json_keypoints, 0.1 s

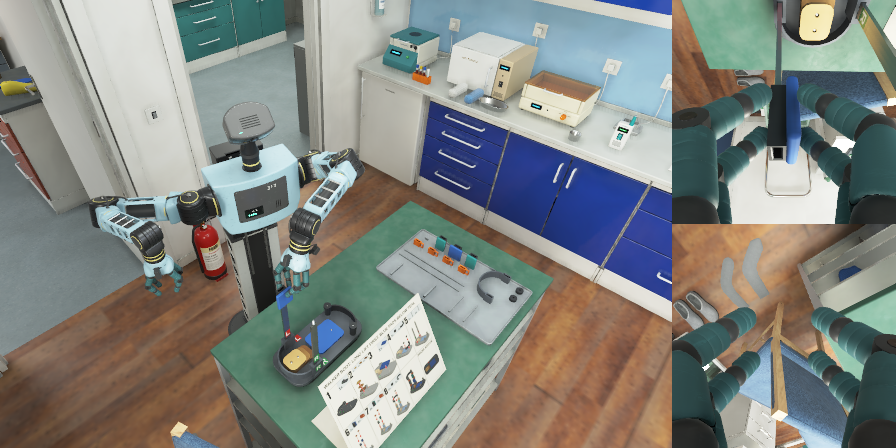R 253 -402 233, 0 0 -100, 26 97 0, 37, tips 19 -27 132, 19 27 131, -19 27 131, -19 -27 131. L 515 -95 306, 12 -37 -92, 96 28 1, 16, tips 19 16 131, 19 -16 131, -19 -17 131, -19 17 131. Base. Camera 1306 -394 1314, -64 37 -67, 51 86 -1
{"right": {"points": [252.6, -401.8, 353.3, 245.4, -429.1, 233.2, 260.0, -374.0, 233.4], "thumb": [18.6, -26.6, 131.5], "index": [18.6, 26.6, 130.9], "middle": [-18.6, 26.7, 131.2], "ring": [-18.6, -26.8, 131.3]}, "left": {"points": [501.2, -50.7, 416.5, 532.6, -89.9, 306.0, 497.8, -100.0, 305.6], "thumb": [18.6, 16.5, 131.0], "index": [18.6, -16.0, 130.8], "middle": [-18.6, -17.2, 131.3], "ring": [-18.6, 17.0, 131.3]}, "base": [0.0, 0.0, 0.000]}

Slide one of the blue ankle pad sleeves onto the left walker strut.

{"right": {"points": [252.4, -401.8, 353.3, 245.3, -429.2, 233.3, 260.0, -374.0, 233.4], "index": [18.6, 26.7, 130.8], "middle": [-18.6, 26.8, 131.2], "ring": [-18.6, -26.8, 131.2]}, "left": {"points": [501.2, -50.2, 403.8, 532.5, -89.4, 293.4, 497.9, -99.5, 293.0], "index": [18.6, -15.9, 131.1], "middle": [-18.6, 5.7, 121.3], "ring": [-18.6, -5.9, 121.2]}, "base": [0.0, -0.1, 0.000]}
